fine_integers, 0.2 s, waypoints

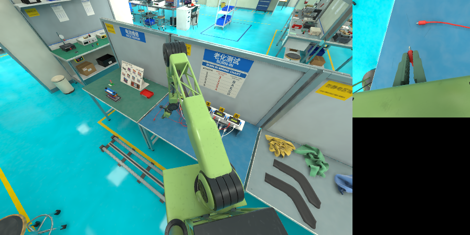R 787 195 109, 9 49 -86, 98 -19 -1, 10. Base. Head -10 52. Camera 14 182 1088, 61 -11 -79, -17 -99 0
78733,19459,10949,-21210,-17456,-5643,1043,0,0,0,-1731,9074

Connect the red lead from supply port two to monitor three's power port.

80218,15909,11986,-23716,-14696,-6315,0,3,3,-6,-1734,9073
